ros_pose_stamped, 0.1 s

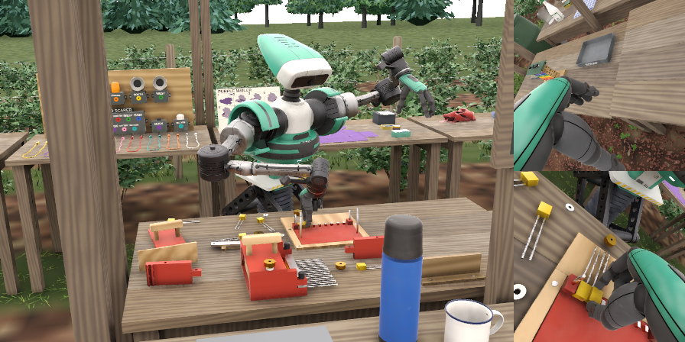R 375 -279 869, 0 0 -100, -79 61 1, 8, tips 15 31 124, 15 62 125, 7 45 62, -10 43 56, -22 42 51. L 441 231 1153, 0 0 -100, -100 0 0, 96, tips 15 12 123, 21 -106 124, 4 -106 125, -13 -107 122, -28 -104 102. Base. Camera 1408 -1510 1505, -69 67 -28, 71 71 -3
right_pose: {position: {x: 0.3746, y: -0.2792, z: 0.8691}, orientation: {x: 0.443, y: -0.896, z: -0.002, w: 0.002}}
right_gripper: {position: 0.0078}
right_thumb: {thumb_x: 0.0151, thumb_y: 0.0309, thumb_z: 0.1237}
right_index: {index_x: 0.0154, index_y: 0.0622, index_z: 0.1247}
right_middle: {middle_x: 0.0067, middle_y: 0.0452, middle_z: 0.0623}
right_ring: {ring_x: -0.0100, ring_y: 0.0430, ring_z: 0.0558}
right_little: {little_x: -0.0218, little_y: 0.0417, little_z: 0.0511}
left_pose: {position: {x: 0.4408, y: 0.2315, z: 1.1529}, orientation: {x: 0.707, y: -0.707, z: 0.000, w: 0.000}}
left_gripper: {position: 0.0960}
left_thumb: {thumb_x: 0.0151, thumb_y: 0.0120, thumb_z: 0.1231}
left_index: {index_x: 0.0211, index_y: -0.1057, index_z: 0.1242}
left_middle: {middle_x: 0.0040, middle_y: -0.1062, middle_z: 0.1253}
left_ring: {ring_x: -0.0125, ring_y: -0.1069, ring_z: 0.1215}
left_little: {little_x: -0.0281, little_y: -0.1044, little_z: 0.1022}
base: {forward: 0.0000, left: 0.0000, turn_left: 0.000}

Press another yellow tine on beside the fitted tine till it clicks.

right_pose: {position: {x: 0.3748, y: -0.2793, z: 0.8602}, orientation: {x: 0.443, y: -0.896, z: -0.003, w: 0.002}}
right_gripper: {position: 0.0000}
right_thumb: {thumb_x: 0.0172, thumb_y: 0.0490, thumb_z: 0.1178}
right_index: {index_x: 0.0182, index_y: 0.0448, index_z: 0.1186}
right_ring: {ring_x: -0.0101, ring_y: 0.0432, ring_z: 0.0556}
right_little: {little_x: -0.0213, little_y: 0.0410, little_z: 0.0512}
left_pose: {position: {x: 0.4407, y: 0.2314, z: 1.1529}, orientation: {x: 0.707, y: -0.707, z: 0.000, w: 0.000}}
base: {forward: 0.0001, left: 0.0001, turn_left: 0.000}
